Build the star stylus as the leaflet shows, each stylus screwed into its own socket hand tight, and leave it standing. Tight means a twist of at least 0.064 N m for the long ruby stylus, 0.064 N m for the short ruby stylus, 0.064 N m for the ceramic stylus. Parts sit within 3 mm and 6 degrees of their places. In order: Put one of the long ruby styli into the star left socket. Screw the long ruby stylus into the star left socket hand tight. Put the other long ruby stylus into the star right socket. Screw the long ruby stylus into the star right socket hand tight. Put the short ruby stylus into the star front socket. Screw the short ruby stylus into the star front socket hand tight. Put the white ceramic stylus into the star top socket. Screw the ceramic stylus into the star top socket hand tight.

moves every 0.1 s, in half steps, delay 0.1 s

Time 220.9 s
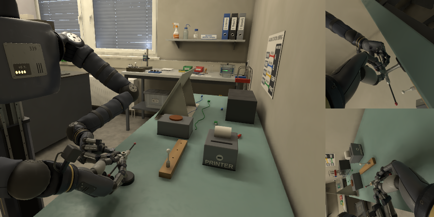C517 R471578374530500595568571479004t514536624i524553624m506557624r490543556l478542551e366536312 L465579384598500478522512597007t515464624i524442625m506442626r490460565l479460557e462553483

Rt501513496i498496498m500496498 L499500498469502506500t500498499i499501499m500502499
L500500500509502495500t501492497i499503499m500503498r500500499l500500499
L503500501556500485500t502486495i498505498m500506497r500500497l500500497e525472500
L500500500590498477500t502490497i499504499m500504498e537454484
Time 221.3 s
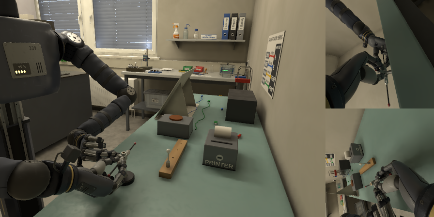C517 R471578374530500595568570479004t514536624i523554624m506556624r490543556l478542551e366536312 L465579384597499478522523595005t515464624i524443625m506443625r490460565l479461559e459556484

L499498498607498474500i499504498r500500497l501500497
L501498497612498474500t500490497i499505498m500504498r500500497l501499498e531442437
L499500498613500473500t500489496i499506497m499505497l501499498
L499500498615498472500t500487495i499507497r500500497l500500498e510444398
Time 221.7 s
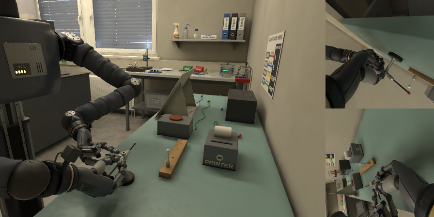C517 R471578374530500595568570479004t514536624i523554624m506556624r490543556l478542551e366536312 L465578384597498478517444581004t516463624i524443625m506444625r491460561l479460555e467545476

L499500498616498474500l500500498
L499500498610498475500t500488496m500505498r499500497l500500498
L499500498591496479500i498506498l500499498
L500502500567496485500
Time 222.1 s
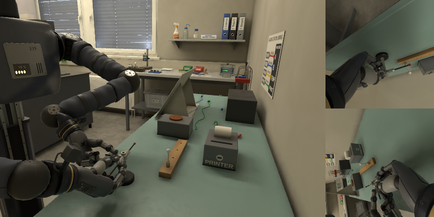C517 R471578374530500595568570479004t514536624i523554624m506556624r490543556l478542551e366536312 L465578384597498476501401512003t516462624i524443625m506444625r490460558l479460553e467535455

L500502500537498493500r500499499l500499499
hold
Lt499490496m500504498r500499499l500499499
Lt499491497i499505498r500499499
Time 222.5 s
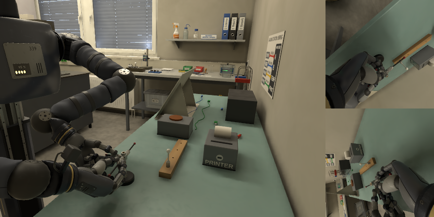C517 R471578374530500595568570479004t514536624i523554624m506556624r490543556l478542551e366536312 L465578384597499477496401488004t516463624i524443625m506444625r490459557l478459551e463533446

Lt499495498i499503499m500502499
L498502501494498501500t500498500i500501500m500501500
L498502501480498505500t500501500i500499500m500499500r500501501l500501501
L501502502443500513500t500501500i500498500m500498500
L501500502409500521500
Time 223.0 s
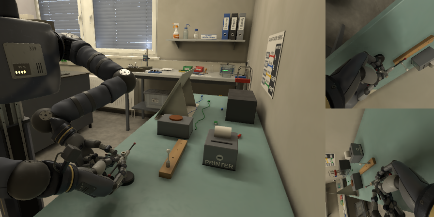C517 R471578374530500595568570479004t514536624i523554624m506556624r490543556l478542551e366536312 L465579384598499478498400495006t516464624i524443625m506444625r490459557l478458551e464533448

L502500503390502525500e526530600
L501500502386502525500i500501500
L500500500387504527500i500501500
L500502500386504525500e484558594
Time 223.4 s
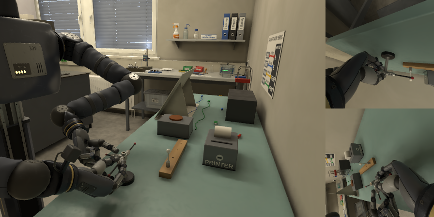C517 R471578374530500595568570479004t514536624i523554624m506556624r490543556l478542551e366536312 L465579384598499479513426566008t515465624i524441625m506442625r490459557l478459552e468541467

L501502502386502525500
L500502500390504525500t499496500i500499500m501505500r500500509l501502508e463558548
L500502500408504520500m501502500
L500502500433502512500t499500500m501500500
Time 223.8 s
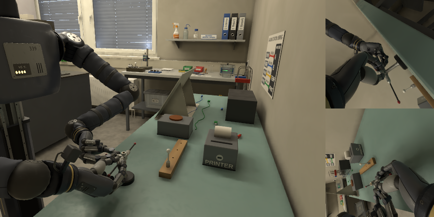C517 R471578374530500595568570479004t514536624i523554624m506556624r490543556l478542551e366536312 L465579384598500479521504598007t515464624i524441625m506442626r490460559l478460553e462554483

Lt501495498i499503499m500502498r500500501l500500501
L501500497507502496500t502490497i499506499m499506497r500500497l500500498e505492497
L502500499554500486500t503487495i499507498m499508496l501500497e525468495
L500500500591498479500t502492497i500504499m499505498r500500497e537454484
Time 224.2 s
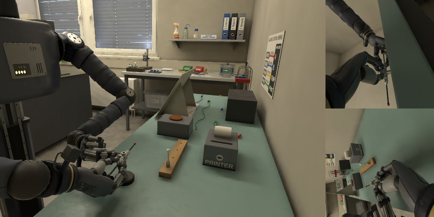C517 R471578374530500595568570479004t514536624i523554624m506556624r490543556l478542551e366536312 L465579384598499478521529593006t515463624i523442625m507443625r490460565l479461559e459557484

L500500500607498474500t501492497i499505498r500500497l501499497
L501500497613498473500t500491497e531444437
L499500498614498475500t500489497i499506498m500505498r500500497l500500498
L499500498614498475500t500488496i499506498r500500497l500500498e508446399
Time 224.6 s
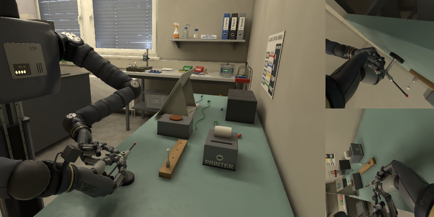C517 R471578374530500595568570479004t514536624i523554624m506556624r490543556l478542551e366536312 L465578384598498478518453587004t516463624i524442625m505445625r490460561l479460555e467546477

L499502498616498474500l500500498
L500502500612496474500t500487496r500499497l500499498
L500502500592496480500
L500500500566496486500t500491497i499504499m500503499r500500499
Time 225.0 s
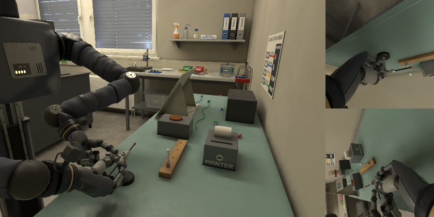C517 R471578374530500595568570479004t514536624i523554624m506556624r490543556l478542551e366536312 L465578384597497477502402520004t516463624i524443625m506445625r490460558l479460553e466536455

Lt500497499i500501500m500501500r500501501l500500501
L501502502490498503500t500501500i500499500m500499500l500501501
L501502502444500515500t500502500i500499500m500498500
L501502502409502521500
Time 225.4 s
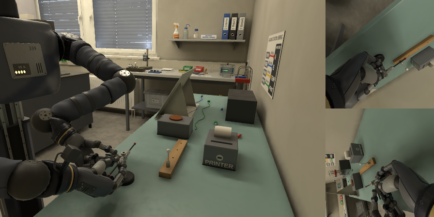C517 R471578374530500595568570479004t514536624i523554624m506556624r490543556l478542551e366536312 L465578384598498478497400496005t516464624i524442625m505444625r491460558l478460553e464534448

L502502503390502525500e524532601
Rt500513496i499496499m500496498 L501500502385502528500i500501500
L500500500385502528500
L500500500384502526500m500501499e483556592
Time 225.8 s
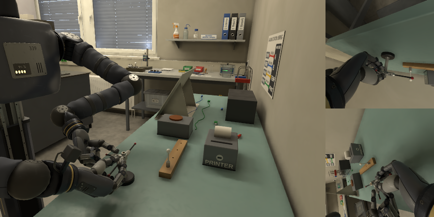C517 R471578374530500595568570479004t514536624i523554625m506556624r490543556l478542551e366536312 L465579384598499479513426566008t516465624i524441625m505442625r491460558l478461553e468542468

L500500500384504526500
L500502500389504523500t499496500i500505500m501500500r499500508l500500507e464556550
L500502500408504520500i500501500
L499500498432504513500t499498500m501499500
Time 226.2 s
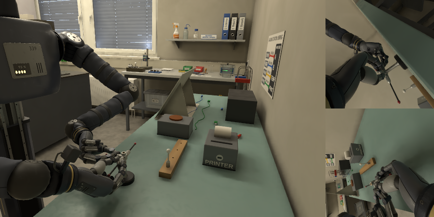C517 R471578374530500595568570479004t514536624i523554625m506556624r490543556l478542551e366536312 L465579385598499479521504598007t516464624i524442626m506442625r490460560l478461554e462554484

Lt501496499i499502499m500503499r500499501l501500501
L500500500507500496500t502491496i498506498m499506497r500500497l501500497
L500500500556500485500t503486495i498508497m499507497e526470497
L502498499591498479500r500500497
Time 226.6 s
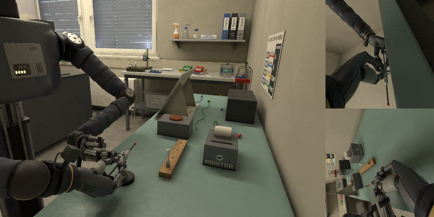C517 R471578374530500595568570479004t514536624i523554625m506556624r490543556l478542551e366536312 L465579384598498478521530593005t515463624i524443626m506443625r490460565l479461559e458558485

L500498500608498476500i499508497r500500497l501500498e539446462
L499500498613498473500l501499498
L499500498615498472500r500500497l501499498e523444414
L499500498614498475500r500499497l500500498
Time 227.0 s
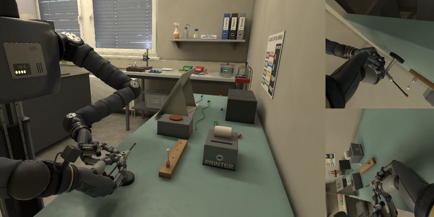C517 R471578374530500595568570479004t514536624i523554625m506556624r490543556l478542551e366536312 L465578384598497479518453587003t516462624i524443625m506444624r490460561l479461556e466547477

L499502498614498475500
L500502500610496475500t500487496r500499497l500500498e482458393
L500502500592496481500
L500500500568496487500
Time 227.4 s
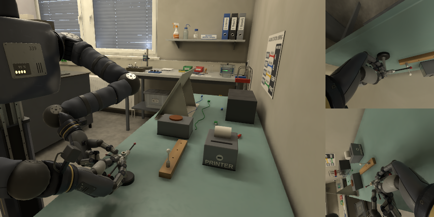C517 R471578374530500595568570479004t514536624i523554625m506556624r490543556l478542551e366536312 L465578384597497477502402521003t516462624i524444625m506444624r490459558l479460553e466537455

L500500500537498493500t501487495r500499499l500499499
hold
Lt500490496i498506498m500503499r500499499l500499499
Lt500489496m500504499r500499499l500499499
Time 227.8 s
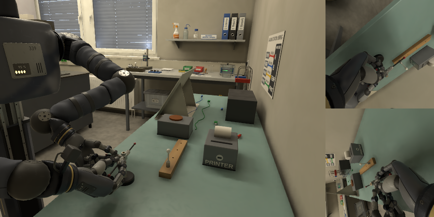C517 R471578374530500595568570479004t514536624i523554625m506556624r490543556l478542551e366536312 L465578384597498478495401488003t516462624i525444625m506444624r490458557l478459552e463534446

Lt500492497i498505498m500503499
L500502500494500501500t500497499i500502499m500501499l500500501
L500502500480502505500t500501500i501499500m500499500r500501501l500501501
L501502502442502514500t500502500i501498500m500497500
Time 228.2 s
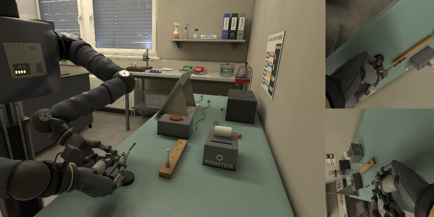C517 R471578374530500595568570479004t514536624i523554625m506556624r490543556l478542551e366536312 L465578384597498478496400492005t516463624i524444625m505444624r490458556l478458551e463534447

L501502502408502524500i500498500m500498500
L501500502394502527500
L501500502387502527500t501499500m500501500
L500500500384502526500m500501500e496550603
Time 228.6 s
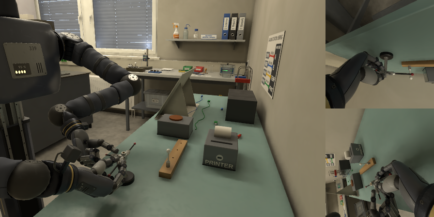C517 R471578374530500595568570479004t514536624i523554625m506556624r490543556l478542551e366536312 L465578384598499478512419557009t516465624i525442625m505442624r490459557l478459552e467540463

L500500500387502527500i500499500
L500502500387504527500e469558575
L500502500390504525500t499495500i499505500m501503501r500501509l501502508e461556549
L500502500408504520500i499504500
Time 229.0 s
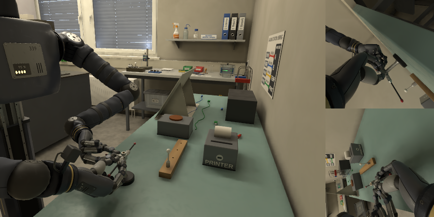C517 R471578374530500595568570479004t514536624i523554625m506556624r490543556l478542551e366536312 L465579384598500478521494597008t516465624i525441625m506442624r490459557l478459552e463552483

L500502500433502512500t499499500i499505500m501504501
Lt501496498i499502499m500501498
L502500499508500498500t502490496i499504498m499504497r500500499l500499498e507492496
L502500499554500486500t503484494i498505497m499506496r500500497l501500497e526470497
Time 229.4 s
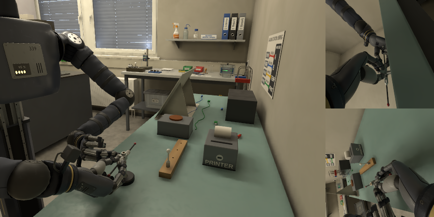C517 R471578374530500595568570479004t514536624i523554625m506556624r490543556l478542551e366536312 L465579384597499478521532592006t515464624i524443626m507444625r490460566l479461560e457560486

L502500499590498477500i498506498l501500497e536456487
L500500500607498474500i498507498r500500497l501499497e539448462
L499500498613498473500t501487496r500500497l501500497
L501500497615498472500i499509497l500500498e526444415
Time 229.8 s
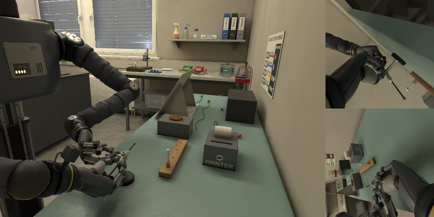C517 R471578374530500595568570479004t514536624i523554625m506556624r490543556l478542551e366536312 L465578384598498478520464591004t516462624i523442626m506444625r491460562l479460556e464551482

L500500500616498474500t500487496i499508497r500500497l500500498
L500502500616498474500
L500502500610498475500r499499497l500499498
L500500500591496479500
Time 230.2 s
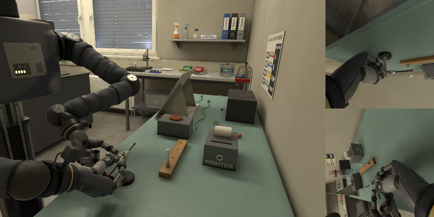C517 R471578374530500595568570479004t514536624i523554625m506556624r490543556l478542551e366536312 L465578384597498477505405530003t516463624i524443625m506445624r491460559l479460553e467540461

L500500500566496486500t501490497i499505499m500503499r500500499
Lt500497499i500501499m500501499r500500501l500500501
L501500502490500503500t500501500i500499500m500499500r501501501
L501502502443500513500t500503500i500498500m500498500l500501501e522508547
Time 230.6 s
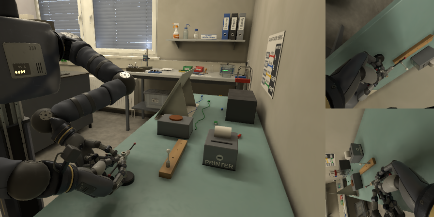C517 R471578374530500595568570479004t514536624i523554625m506556624r490543556l478542551e366536312 L465578384597499477497400492005t516463624i524442626m506444625r490460558l478460553e463536448

L501502502407500522500m500498500
L501502502391502527500
L501500502385504528500
L501500502385504528500
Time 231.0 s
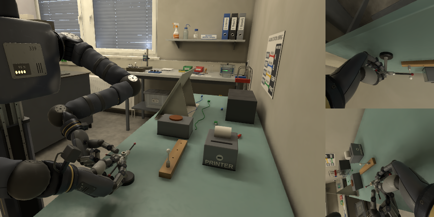C517 R471578374530500595568570479004t514536624i523554625m506556624r490543556l478542551e366536312 L465579384598499479511419557010t516466624i524441626m506442625r491460559l478461553e467541463

L500500500385504528500e479554594
L500500500384504526500e468554573
L498502501390504525500t499495500i499506500m500499500r499499507l501500506
L497502499408504520500e461546524
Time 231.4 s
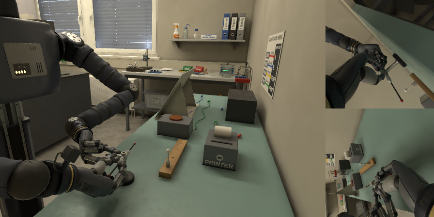C517 R471578374530500595568570479004t514536624i523554625m506556624r490543556l478542551e366536312 L465579384598499479521493598010t516466624i524441626m506441625r491460559l478461554e463552483

L497502499433504515500t499495500i499502499l500500505
Lt500498499i499504498
L499498498507500496500t502492497i499506498m500503499r500500499l500500499
L500498500554498486500t503488496i499509498m500505498r500500497l501500497e524476498
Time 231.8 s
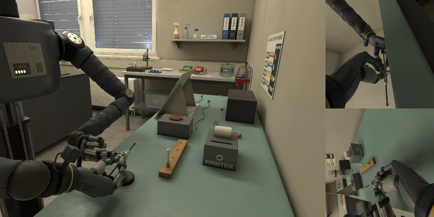C517 R471578374530500595568571479004t514536624i523554625m506556624r490543556l478542551e366536312 L465579384597499478522532592007t514463625i524443626m506440625r490459566l479461559e457560486

L500498500590498477500t502491497i499506498m500503499
L500498500607500474500t501493498r500500497l501500497e541448463
L499498498613500473500t500492497r500500497
L499500498615498472500t501490497i498507498m500503499l500500498e526444412
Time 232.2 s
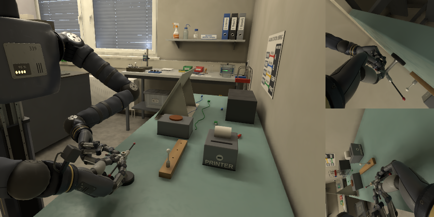C517 R471578374530500595568570479004t514536624i523554625m506556624r490543556l478542551e366536312 L465579384598498478520464591004t516462624i525444626m506442624r490460562l479461556e463552483

L499500498613498473500t501489496r500500497l500500498
L499500498614498475500t501488495i498508497m500504498l500500498
L499500498610496475500t501486495i498508497m500504498r500499497l500499498
L499500498593496478500l500499498
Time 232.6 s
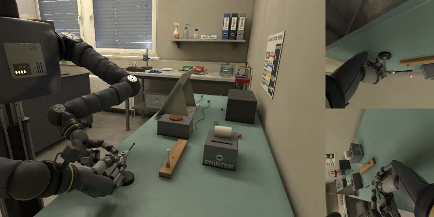C517 R471578374530500595568570479004t514536624i523554625m506556624r490543556l478542551e366536312 L465578384597498477505405530003t515462624i524445626m506442624r490460559l479461554e467541462

L499502498569498484500
L498502501536498494500t502486495r499499499l500499499
L498502501511498499500
L501502502
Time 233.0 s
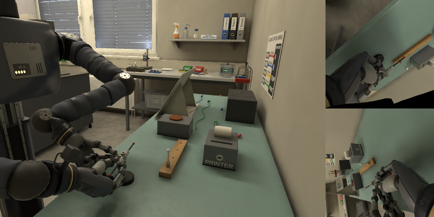C517 R471578374530500595568570479004t514536624i523554625m506556624r490543556l478542551e366536312 L465578384597499477496401488003t515462624i524445626m506442624r490458557l478459552e463537448

Lr500499499l500499499
L500502500498498501500t501490497i499505498m500503499
L500502500494496501500t500497499i500502499m500501499l501500500
L499502498480496505500t500501500i500499500m500499500r500501501l500501501
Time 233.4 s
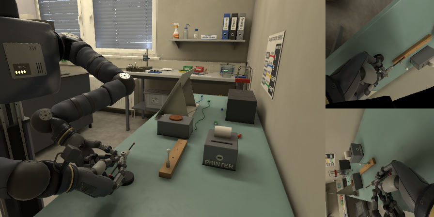C517 R471578374530500595568570479004t514536624i523554625m506556624r490543556l478542551e366536312 L465578384597499478496401489004t515463624i524445626m506442624r490458556l478458551e462537448

L500502500447498511500t500502500i500497500m500497500e516510541
L500502500417500519500
L501500502401502523500
L501500502395502522500m500502500
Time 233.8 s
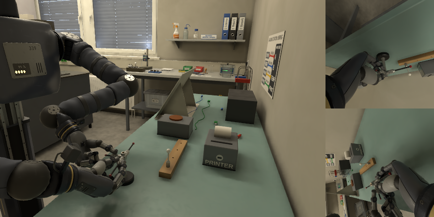C517 R471578374530500595568570479004t514536624i523554625m506556624r490543556l478542551e366536312 L465579384598499480506406535009t514465624i524442626m506440624r490459557l478459552e465540456

L501500502395502522500m500503500
L502502499395502522500e488546589
L502502499394502523500
L501502502393502521500e468550557
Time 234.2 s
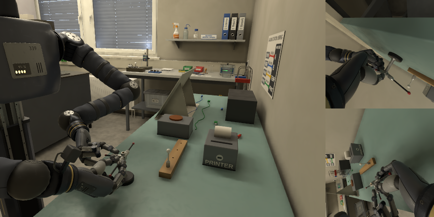C517 R471578374530500595568570479004t514536624i523554625m506556624r490543556l478542551e366536312 L465578384598500481518462591008t515465624i525442626m506442624r490459557l478459552e465549477

L501502502394502520500
L499502498399504520500t500496500i499501500m500498501r500501509l501502508e458546512
L500502500415502516500
L499502498439502509500t500498500
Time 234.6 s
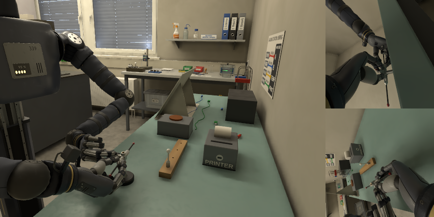C517 R471578374530500595568570479004t514536624i523554625m506556624r490543556l478542551e366536312 L465579384598500480519538590008t515464624i524441626m506441625r490460562l478461556e456560485

Lt501496498i499504498m500502499r500500502l500500501
L502500499510500497500t502491497i499507498m500505498r500500497l501499498
L503500501556498489500i499506498e527474512
L501498502592498481500t502494498i499503499m500501499l501499497
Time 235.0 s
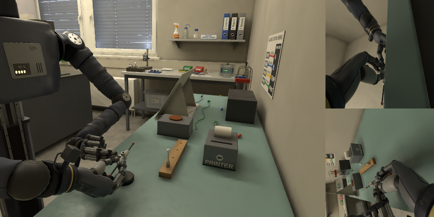C517 R471578374530500595568570479004t514536624i523554625m506556624r490543556l478542551e366536312 L465579384598499480518546587005t514463624i524443625m506443624r490460564l479461558e453563484

L502498499608498476500t501494498i499504499m500501500r500500497e544452493
L501498497613498476500t501492497i499505498l500500498e544448464
L499500498614500475500t501491497i499506498m500502499r500500497l500500498e537446438
Rt500514495 L499500498614500475500t501490497i499507498m500503499r500500497l500500498
